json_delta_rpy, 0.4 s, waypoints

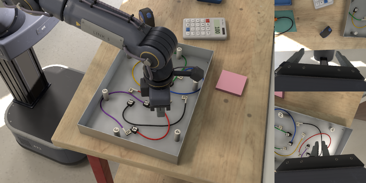R 692 -270 74, 3 0 -100, 40 -92 1, 11. L 431 123 174, 0 0 -100, 0 -100 0, 110. Camera 871 -722 784, -29 54 -79, 91 41 -5

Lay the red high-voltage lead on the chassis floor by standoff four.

{"right": {"position": {"x": 2.0, "y": -7.7, "z": -0.3}, "rotation": {"roll": 0.1, "pitch": 0.1, "yaw": -0.5}}, "left": {"position": {"x": 0.0, "y": 0.1, "z": 0.0}}}
